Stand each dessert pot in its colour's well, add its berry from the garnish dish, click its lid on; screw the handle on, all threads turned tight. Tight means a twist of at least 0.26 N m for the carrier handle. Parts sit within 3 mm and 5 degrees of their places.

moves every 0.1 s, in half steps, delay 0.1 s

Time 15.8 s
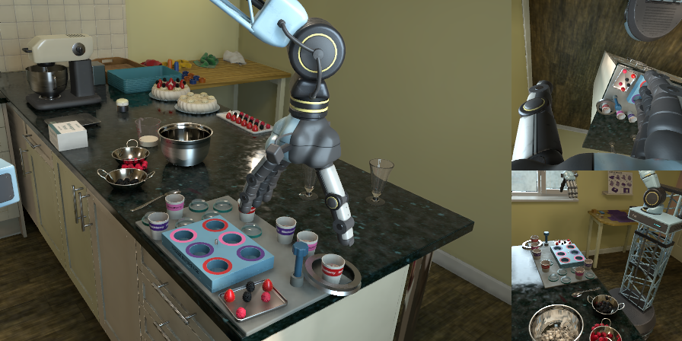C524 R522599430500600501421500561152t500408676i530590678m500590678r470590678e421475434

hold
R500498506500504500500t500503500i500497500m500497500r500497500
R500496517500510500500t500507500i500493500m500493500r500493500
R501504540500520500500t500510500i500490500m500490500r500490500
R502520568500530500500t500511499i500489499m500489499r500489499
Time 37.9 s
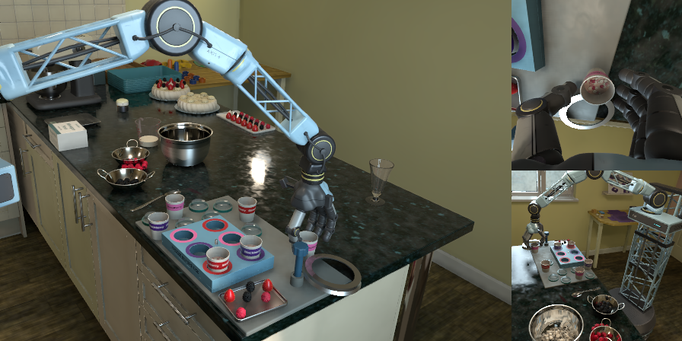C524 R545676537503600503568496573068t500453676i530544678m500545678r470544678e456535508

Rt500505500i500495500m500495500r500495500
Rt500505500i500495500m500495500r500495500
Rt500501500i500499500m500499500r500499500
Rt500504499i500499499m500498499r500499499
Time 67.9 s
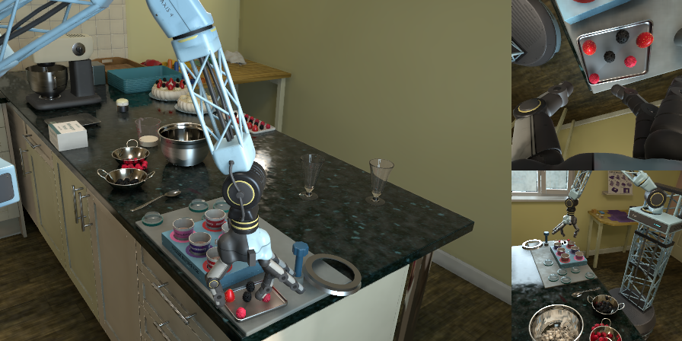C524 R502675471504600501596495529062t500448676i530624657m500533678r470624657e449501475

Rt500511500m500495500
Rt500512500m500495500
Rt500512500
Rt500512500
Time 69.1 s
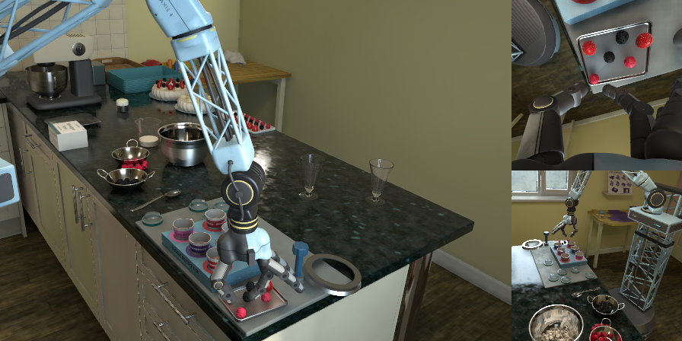C524 R502675471505600501596495529023t500473676i530623658m500519677r470623658e449502475

R497532497
R497534497i500505496
R498528499
R497522501
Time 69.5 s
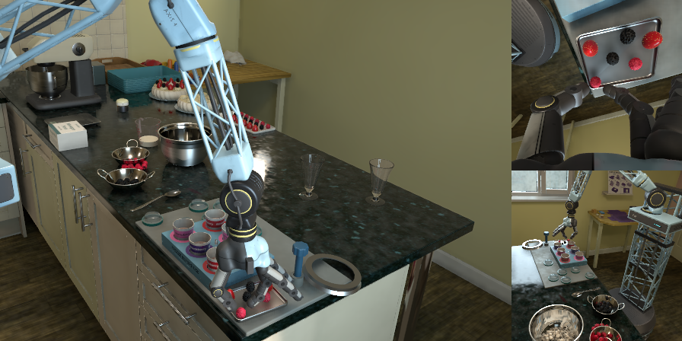C524 R501682470504600501596496529024t500475676i530624657m500522678r470624657e453507474

R499512502
hold
hold
hold
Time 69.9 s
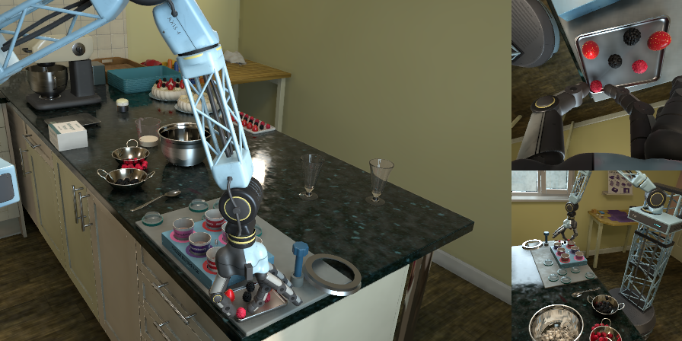C524 R501684471505600501596495529024t500475676i530624657m500523678r470624657e453508474

R501500498
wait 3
Rt500502500m500499500
Rt500505500m500495500
hold
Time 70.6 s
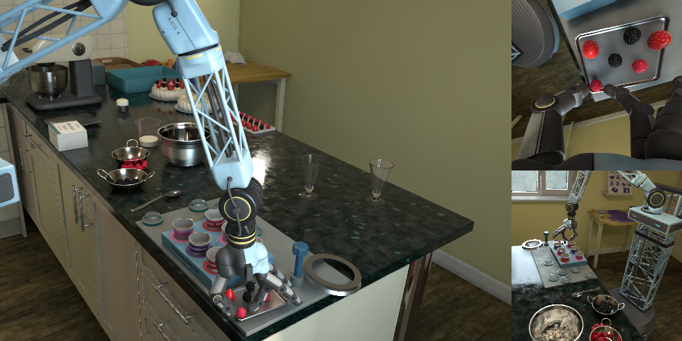C524 R501684470505600501596495529023t500476676i530624657m500522678r470624657e453508474

Rt500505500m500495500
Rt500505500m500495500
Rt500501500m500499500
R498498499i500498502m500498499r500497502
R498492499i500496504r500496504
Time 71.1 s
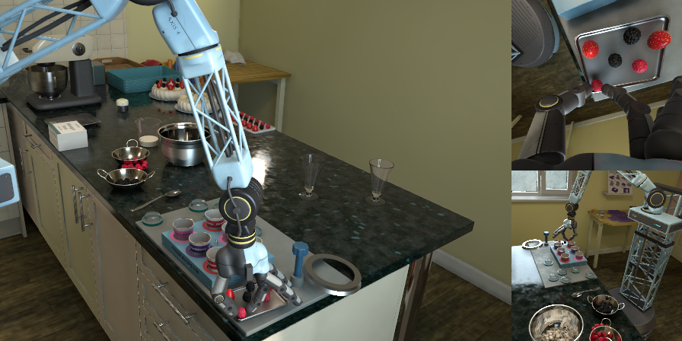C524 R501684470505600501596495529015t500480676i530624657m500518679r470624657e453508474

R500484500t500502499i500495504m500496499r500495504
R500474500t500503499i500495504r500496504
R500472500i500498502
R500480500i500499501r500498502
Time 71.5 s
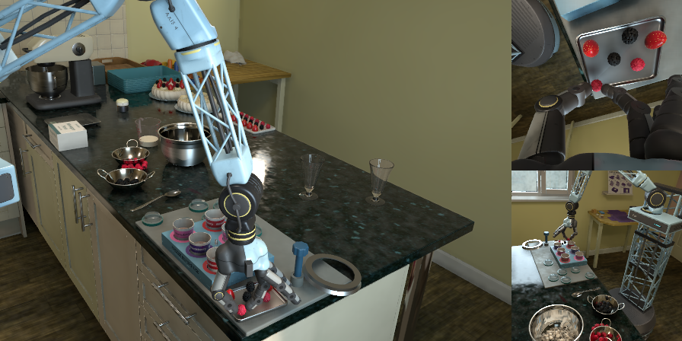C524 R501680470505600501596495529015t500480676i530619662m500518678r470620661e451504474

Rr500501499
Ri500500499
Ri500499500
R500496500
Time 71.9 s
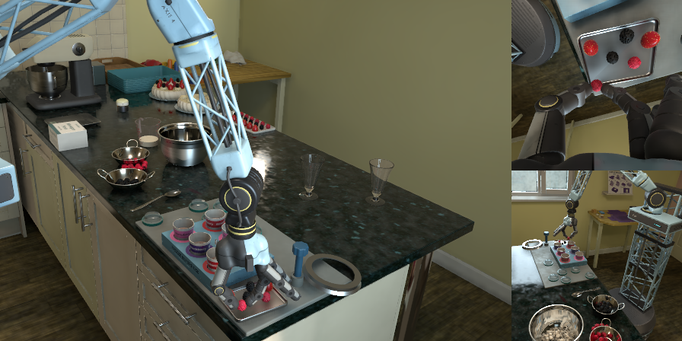C524 R501678470505600501596495529014t500480676i530618662m500518678r470618663e451504474

R499480502
R499460508500502500500
R495440532500504500500
R492430561500508500500
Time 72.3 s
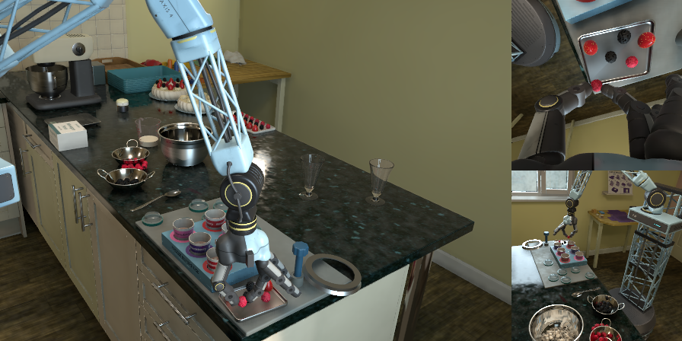C524 R501673471505600501596495528014t500480676i530617663m500518678r470618663e447498476

R488438589499510502500e450460584
R487454604499510502500e453474594
R487470612497510501500e460486592
R487478612497512501500e462494586
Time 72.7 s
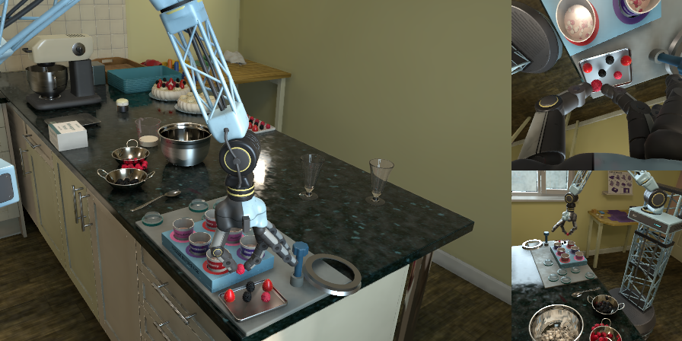C524 R499661490504600501598496522014t500480676i530617663m500518678r470618663e437492493

R486484614500512500500e464500585
R487490616500510500500e465506581
R487496616500510500500e466512579
R486500614500510500500
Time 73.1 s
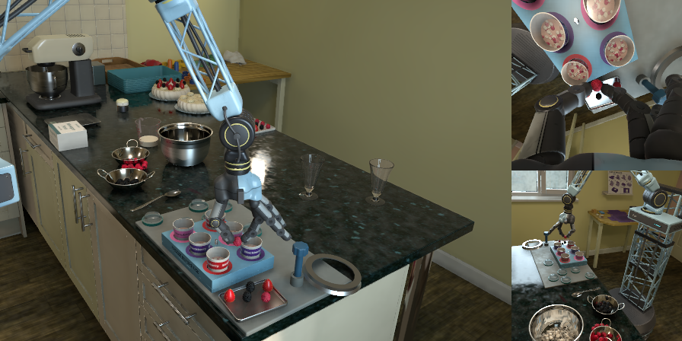C524 R496658513504600500599496514014t500480676i530617663m500518678r470618663e430493510

R487504612500510500500
R487508605500510500500
R490514583500510500500
R493514557500508500500
